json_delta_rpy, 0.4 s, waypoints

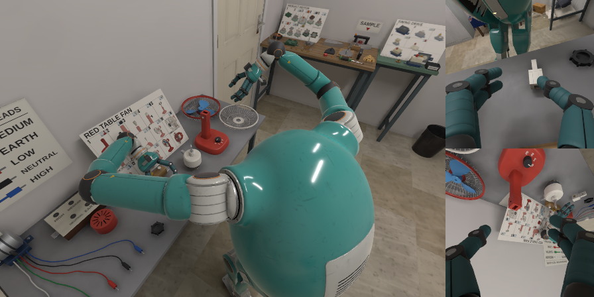R 516 -132 313, 29 62 -73, -92 40 -3, 90, tips 0 -54 145, 12 53 147, -12 53 147. L 371 269 82, -74 -38 -55, -29 92 -25, 53, tips 0 36 145, 12 -35 146, -12 -35 147. Base. Camera -169 351 796, 59 -38 -71, -52 -86 2

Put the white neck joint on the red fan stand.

{"right": {"position": {"x": 0.0, "y": 0.0, "z": -0.1}, "thumb": {"thumb_x": 0.0, "thumb_y": 0.4, "thumb_z": -0.3}, "index": {"index_x": 0.0, "index_y": 0.0, "index_z": -0.1}, "middle": {"middle_x": 0.0, "middle_y": -0.3, "middle_z": -0.1}}, "left": {"position": {"x": 15.1, "y": 33.3, "z": -22.2}, "rotation": {"roll": 14.2, "pitch": 4.2, "yaw": 3.1}, "thumb": {"thumb_x": 0.0, "thumb_y": 0.2, "thumb_z": 0.0}, "index": {"index_x": 0.0, "index_y": -0.2, "index_z": 0.0}, "middle": {"middle_x": 0.0, "middle_y": -0.2, "middle_z": 0.0}}, "base": {"forward": 0.0, "left": 0.1, "turn_left": 0.0}}
